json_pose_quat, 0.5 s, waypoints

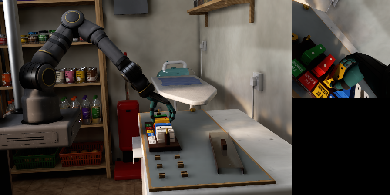R 501 26 72, 0 0 -100, 100 2 0, 50, tips 12 9 105, 20 71 106, 5 71 105. Base. Camera 386 -1245 399, 5 98 -18, 100 -5 -4
{"arm": {"position": [0.501, 0.026, 0.072], "rotation": [0.000, 0.701, 0.713, -0.002], "gripper": 0.050, "thumb": [0.012, 0.009, 0.105], "index": [0.020, 0.071, 0.106], "middle": [0.005, 0.071, 0.105]}, "base": [0.000, 0.000, 0.000]}

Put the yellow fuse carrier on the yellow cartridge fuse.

{"arm": {"position": [0.501, 0.026, 0.062], "gripper": 0.035, "thumb": [0.014, 0.039, 0.098], "index": [0.019, 0.055, 0.104], "middle": [0.005, 0.055, 0.101]}}
